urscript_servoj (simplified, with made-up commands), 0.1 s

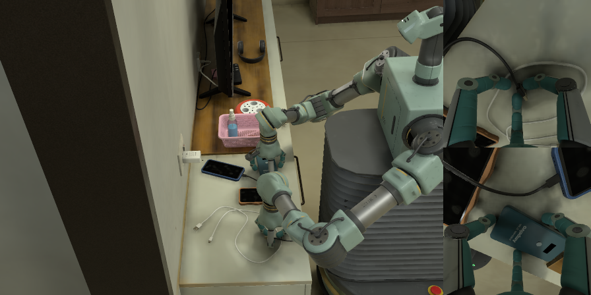R joints 35 27 -40 106 106 -149 -168, 449 -187 15, 0 0 -100, 11 -99 0, 88, tips 0 -49 147, 46 27 147, -47 27 146. L joints 61 31 -83 102 -149 105 117, 451 125 2, 0 0 -100, 18 98 0, 22, tips 0 19 133, 17 -10 133, -16 -10 133. Torso joints 50. Base. Camera 507 1217 1280, 6 -77 -63, -100 -2 -7
right: servoj([0.6123, 0.4715, -0.6955, 1.8465, 1.8504, -2.5987, -2.9388])
right: rq_move(97)
right: set_thumb([0.000, -0.049, 0.147])
right: set_index([0.046, 0.027, 0.147])
right: set_middle([-0.047, 0.027, 0.146])
left: servoj([1.0680, 0.5342, -1.4528, 1.7761, -2.6023, 1.8350, 2.0439])
left: rq_move(215)
left: set_thumb([0.000, 0.019, 0.133])
left: set_index([0.017, -0.010, 0.133])
left: set_middle([-0.016, -0.010, 0.133])
set_torso([0.050])
set_base([0.000, 0.000, 0.0000])

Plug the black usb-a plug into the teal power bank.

right: servoj([0.6114, 0.4701, -0.6939, 1.8414, 1.8511, -2.5981, -2.9430])
right: rq_move(93)
right: set_index([0.049, 0.028, 0.146])
left: servoj([1.0670, 0.5337, -1.4533, 1.7750, -2.6040, 1.8337, 2.0445])
left: rq_move(228)
left: set_thumb([0.000, 0.014, 0.133])
left: set_index([0.012, -0.007, 0.133])
left: set_middle([-0.012, -0.007, 0.133])
